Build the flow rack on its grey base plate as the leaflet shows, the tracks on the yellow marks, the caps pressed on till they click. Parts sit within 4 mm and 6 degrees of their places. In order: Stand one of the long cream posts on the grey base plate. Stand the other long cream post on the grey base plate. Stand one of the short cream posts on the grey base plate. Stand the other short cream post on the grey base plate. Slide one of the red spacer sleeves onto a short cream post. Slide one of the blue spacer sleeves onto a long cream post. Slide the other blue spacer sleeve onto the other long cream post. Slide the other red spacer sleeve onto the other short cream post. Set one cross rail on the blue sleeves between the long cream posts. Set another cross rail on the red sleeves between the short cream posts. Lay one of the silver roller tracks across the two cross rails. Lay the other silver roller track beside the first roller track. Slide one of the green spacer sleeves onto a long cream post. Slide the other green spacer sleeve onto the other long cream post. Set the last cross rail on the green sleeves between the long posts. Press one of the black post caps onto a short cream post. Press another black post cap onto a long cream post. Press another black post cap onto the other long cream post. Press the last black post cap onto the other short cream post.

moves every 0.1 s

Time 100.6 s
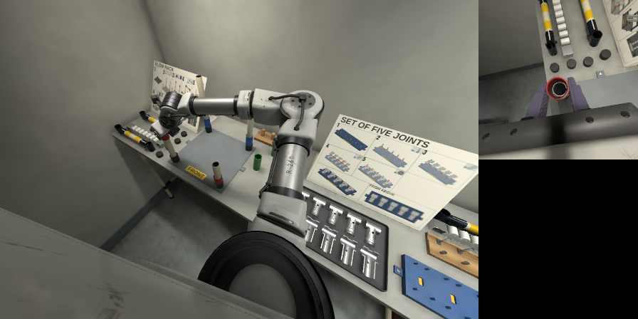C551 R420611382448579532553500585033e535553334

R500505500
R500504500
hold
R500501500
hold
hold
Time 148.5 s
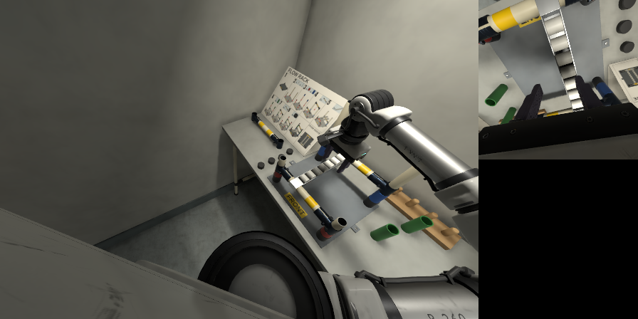C551 R582606338508600503463500593050e594558248

R507470472499512503500
R506476477499510502500
R504483483499507502500
R502491492499504501500
hold
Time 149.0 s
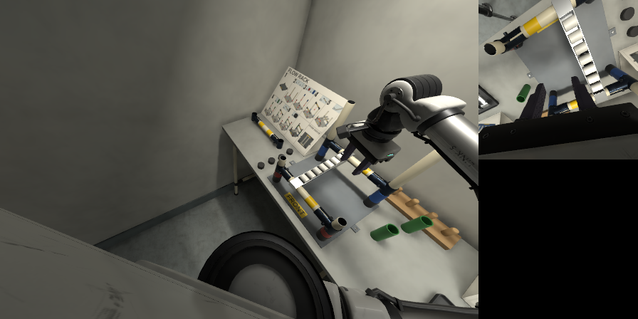C551 R585595328504600500478501598045e592552239

R500500500
hold
B500500499
B499497493
B497492481
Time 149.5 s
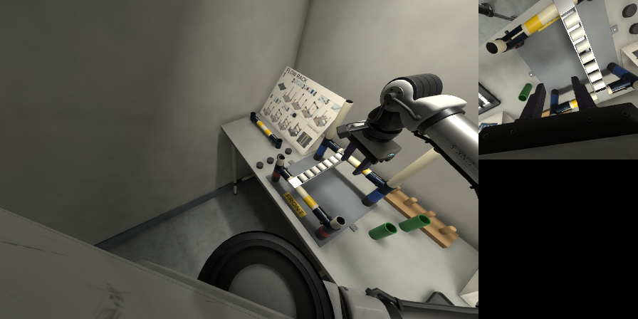C551 R585595328505600500478501598045e592552239

B495487466
B494482453
B492478442
B491475434
B489473429
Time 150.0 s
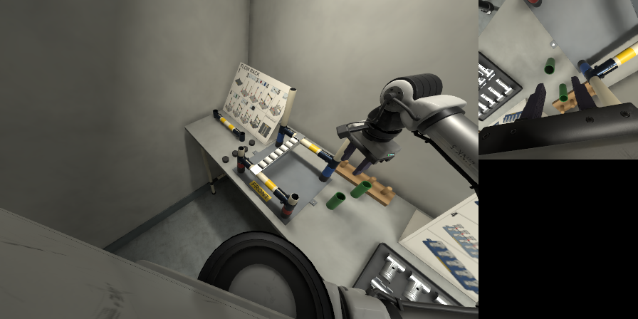C551 R585595328505600500478501598045e589552243

B489473428
B489473429
B490475433
B492477440
B493481449
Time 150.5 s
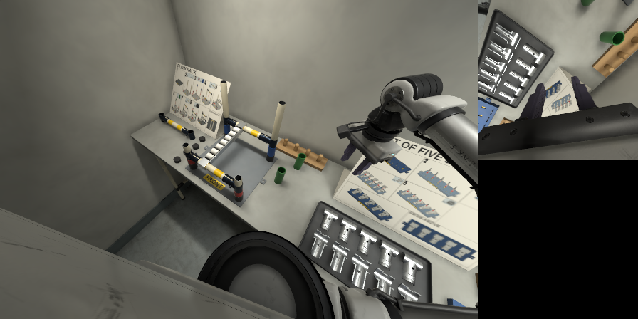C551 R585595328504600500478501598045e591552239

B495485461
B496491475
B499496489
B500497491
B502493482
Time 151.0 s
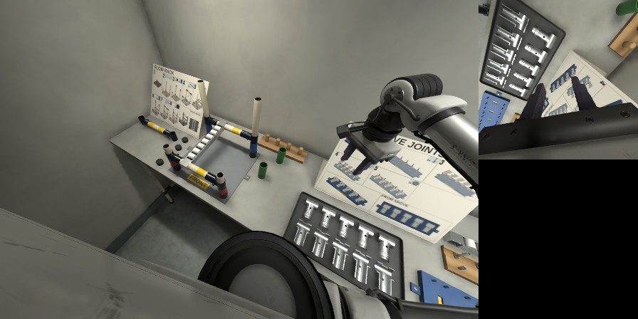C551 R585595328505600500478501598045e592552240

B503486468
B504480454
B504476443
B505473435
B505470430
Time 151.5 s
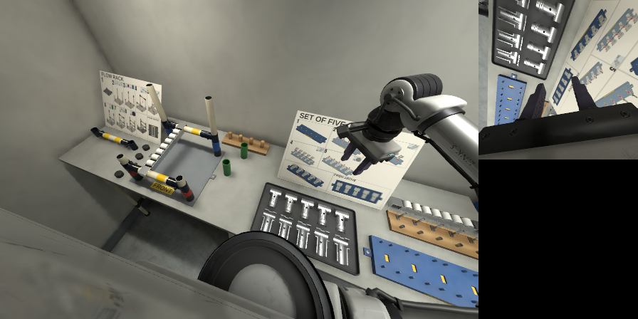C551 R585595328505600500478501598045e592552239

B505469427
B505470428
B505472433
B504475440
B504479449
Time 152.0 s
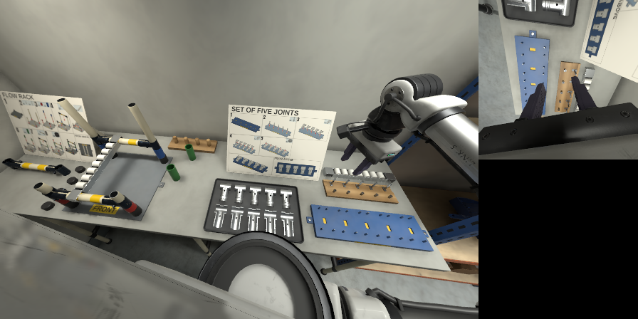C551 R585595328504600500478501598045e589552241

B503484461
B502490475
B501496489
hold
hold
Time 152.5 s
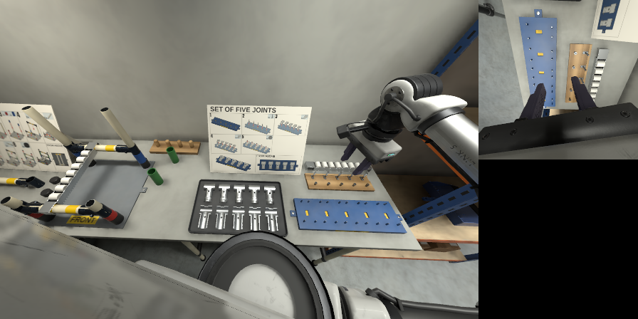C551 R585595328504600500478501598045e592552239

hold
hold
R510508508500502500500
R520516518500503501500
R528524525500504501500
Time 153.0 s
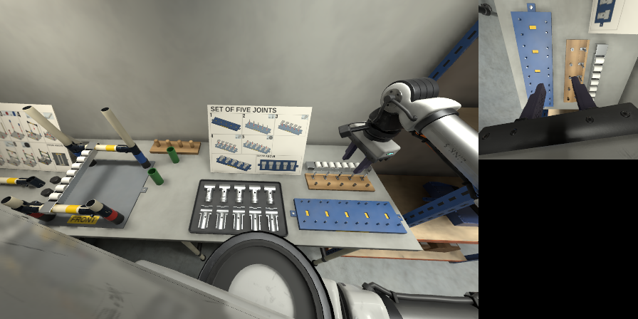C551 R590599333503600500481501598045e592554242

R532527528500505501500
R534528530500506501500
R534528530500506500500
R534529530501506500500
R535528530501506500500
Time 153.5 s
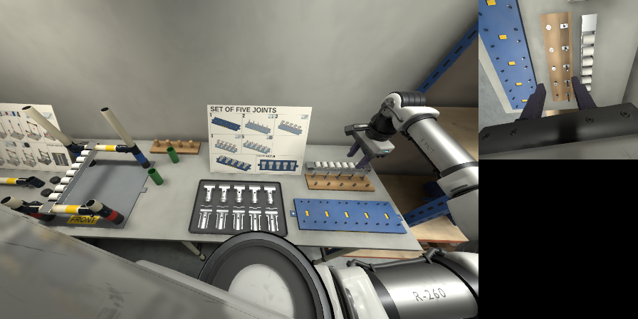C551 R606612347502600499490501600045e594562258

R535528530500505501500
R534528531500505501500
R534528531501506500500
R533527529501506500500
R528523524501504500500
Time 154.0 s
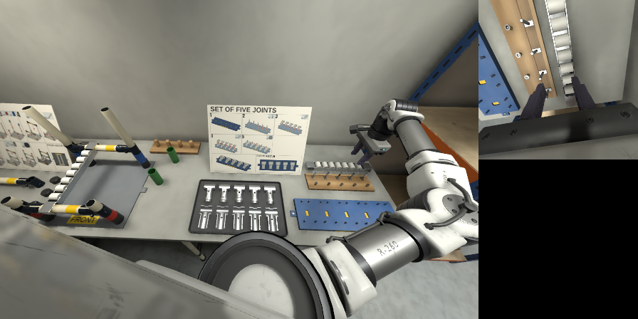C551 R624627362499600499501501600045e591570279

R521517518501503499500
R511509510
hold
hold
R501499500500500500500
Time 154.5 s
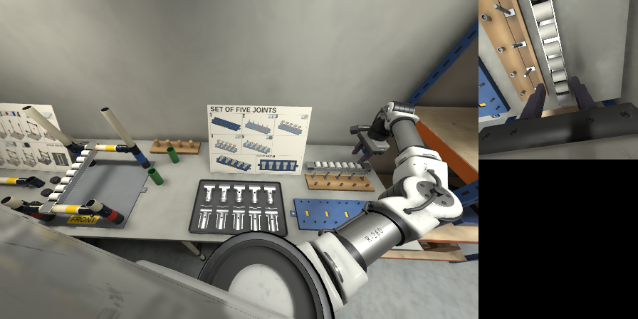C551 R630632367500600500503500600045e588572288

hold
R500500500
R498501500
R489508500
R480515500
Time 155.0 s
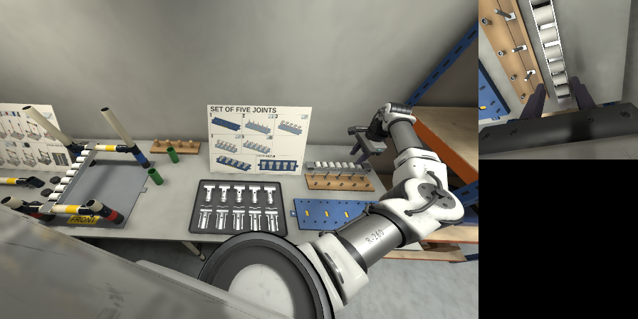C551 R628633367499600500503500600045e588573287

R474521501
R472523501500499500500
R479525500
R488524500
R495523500
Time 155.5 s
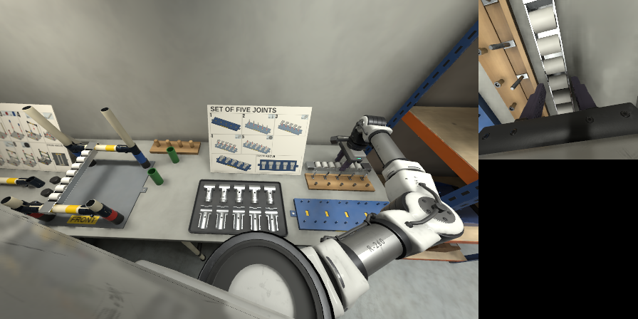C551 R617646368500600500503500600045e590579282

R498519500
R499512500
hold
hold
R500499500500500500478
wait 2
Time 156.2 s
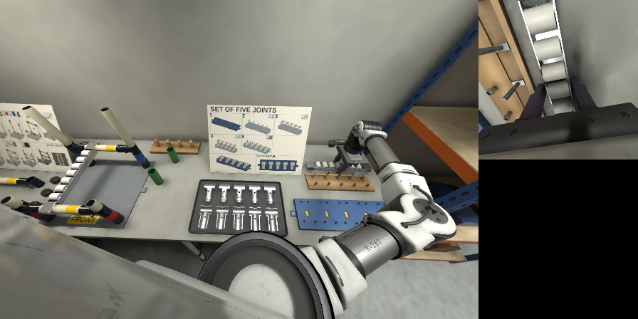C551 R616650367500600500503500600045e589581282

hold
hold
hold
hold
hold
R501486500
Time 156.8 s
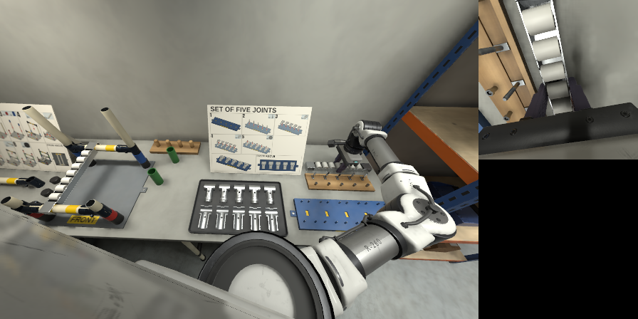C551 R616650367499600500503500600035e589581282

R501471499
R505460496500499500500
R510457491500498500500
R517456484500497500500
R520457479500496499500
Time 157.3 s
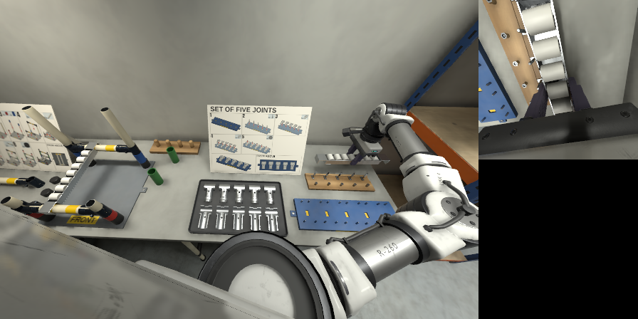C551 R622629362500600500499500600035e591571278

R516462473500496499500
R507467469500495499500
R492477464500495500500
R479486461499495500500e506496454
R470494460499495500500
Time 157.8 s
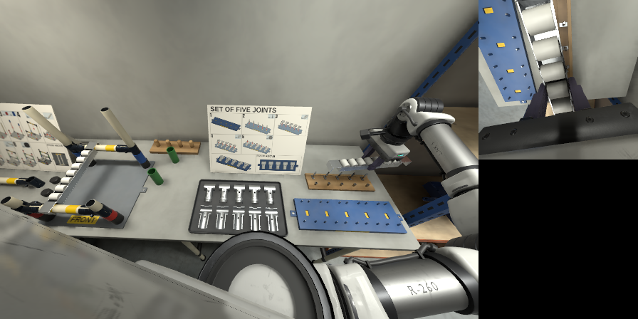C551 R619616344502600500490500599035e594564260

R466498461500495500500
R464500461500495500500
R464499461500496500500
R463498462500496501500
R462496463499495501500
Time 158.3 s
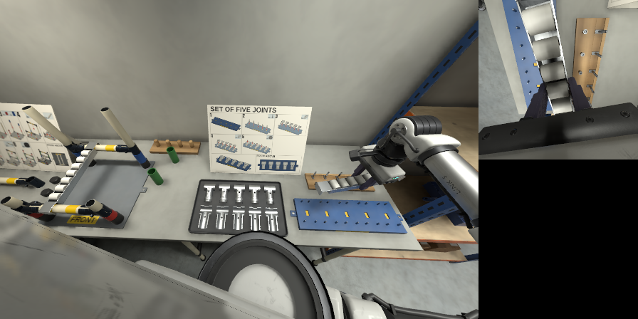C551 R600615324503600501481500598035e593563235

R460493465499495500500
R459489468500495500500
R458485471500496500500
R457482474500496500500
R457479478500495500500
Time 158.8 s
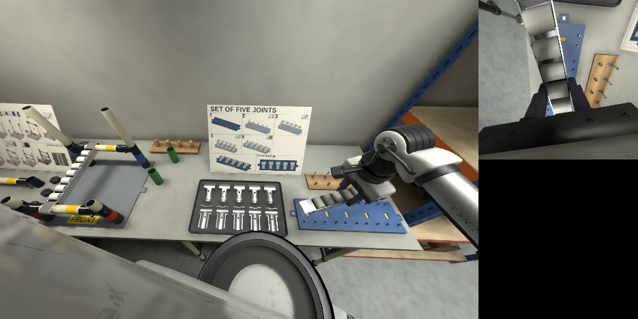C551 R578608308504600501473500596035e588559219

R457476482500495500500
R457473485500495500500
R459473488500496501500
R467477491500497501500
R475483494499497501500
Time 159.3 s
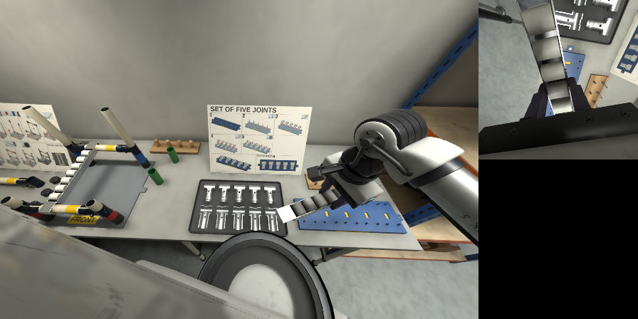C551 R558596301505600501465501594035e585552216

R486490497
R495496499500500500500
hold
hold
B500501501
B500504506
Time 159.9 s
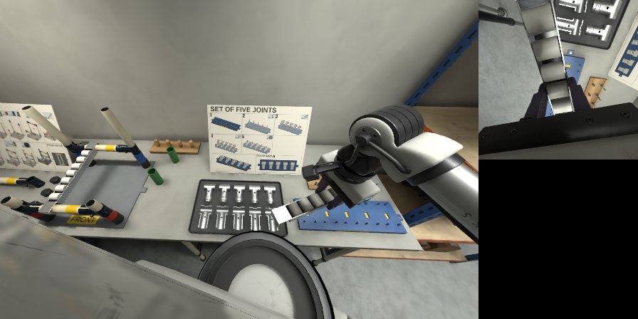C551 R555594300504600501465501594035e585550216

R500499501 B499511515
B498519527
B498526537
B497532545
B496536550
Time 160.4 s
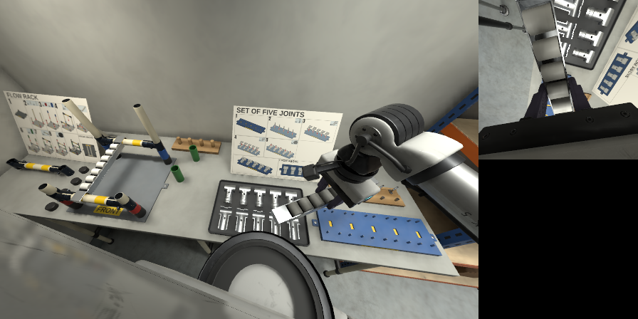C551 R555594300504600501465501594035e585550217

B496538554
B496539556
B496538555
B496536551
B497532544
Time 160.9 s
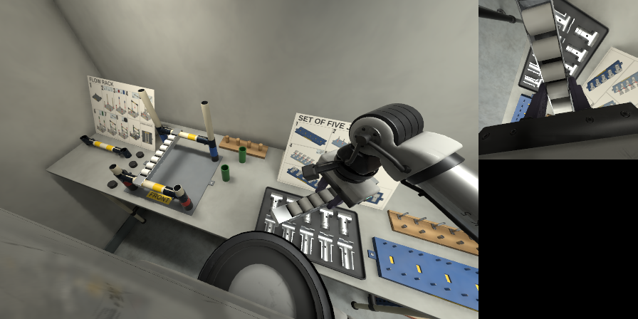C551 R556594300505600501465501594035e585550216

B498526536
B498519527
B499511517
B500505508
B502505509
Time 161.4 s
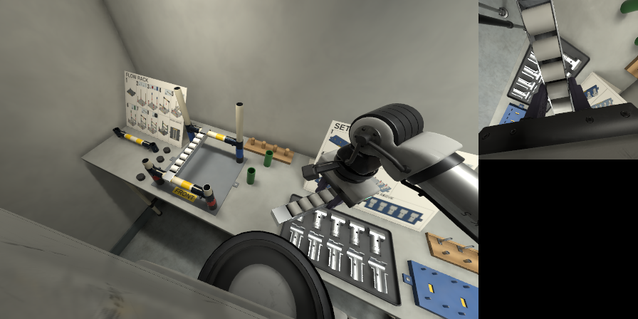C551 R556594300505600501465501594035e585550217

B505512519
B507521533
B509529544
B511535552
B512539557
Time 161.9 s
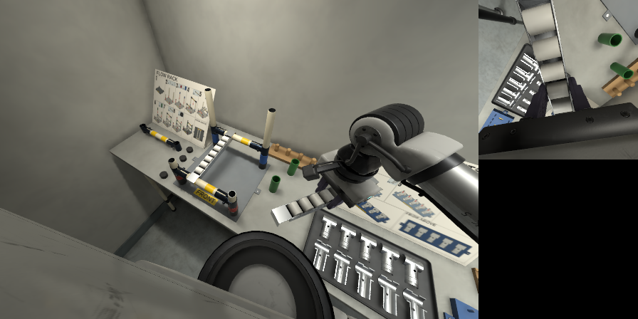C551 R555594300504600501465501594035e585550217

B512540559
B511539559
B511536556
B510532549
B508526540
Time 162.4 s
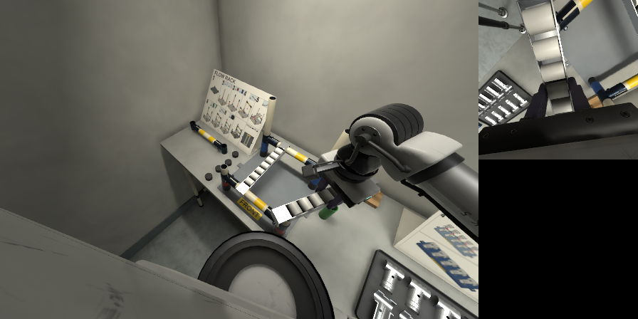C551 R556594300505600501465501594035e585550216

B506518529
B503510516
hold
hold
hold
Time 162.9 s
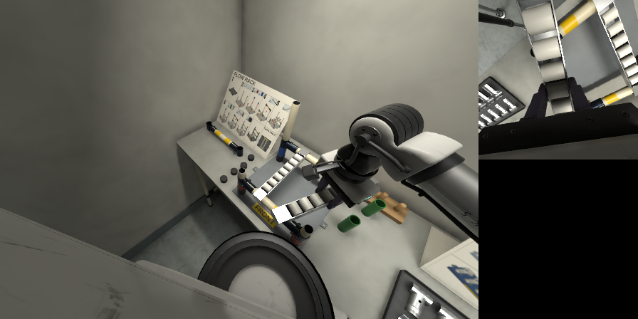C551 R555594300504600501465501594035e585550217

hold
hold
R486499505500497500500
R472499511500494499500
R463499520500492499500
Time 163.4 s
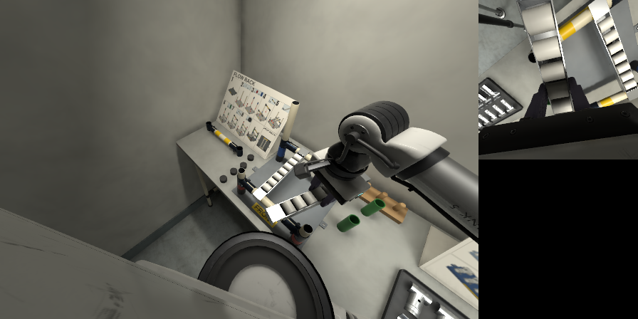C551 R550594303505600501461501592035e586548222

R462499527501491499500
R472500535501490499500
R486501542501490500500
R501507539501490500500e503499537
R513514531501490499500
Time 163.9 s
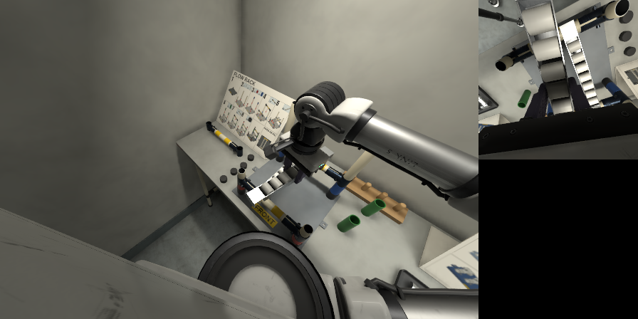C551 R539596321506600502445501584035e590542247

R526523518501490499500
R534530508501491499500
R533534503501493499500
R526533501501494499500
R516529500501496500500
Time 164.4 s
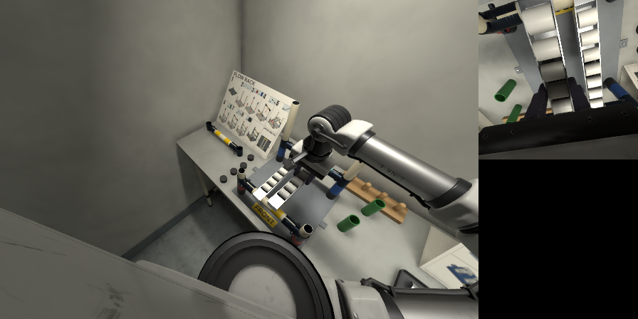C551 R553611326507600505433501575035e593554244

R507524499
R502514499
R501505500
R501500500
hold
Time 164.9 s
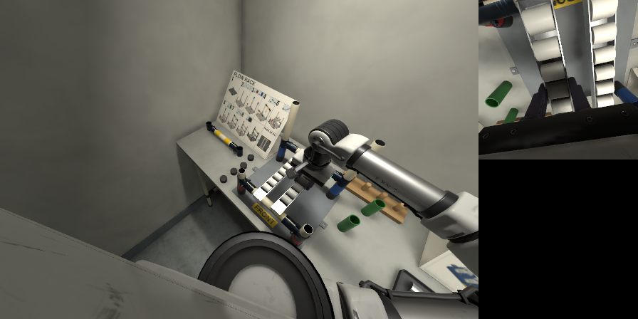C551 R555618326506600505432500574035e593558243

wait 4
R501499499
hold
R500499500
hold
R500501500
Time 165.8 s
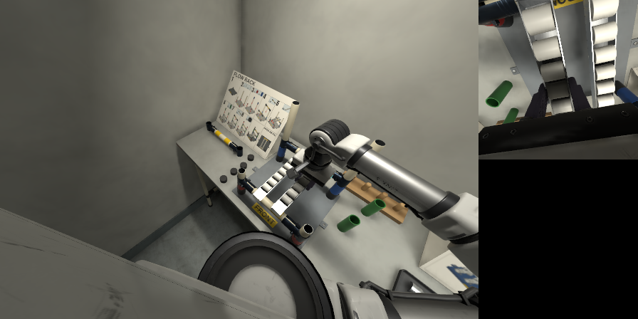C551 R555618326506600505432500574035e593558243

R500503500500499499500
R500504500
R500504501
R501504501
R501504500
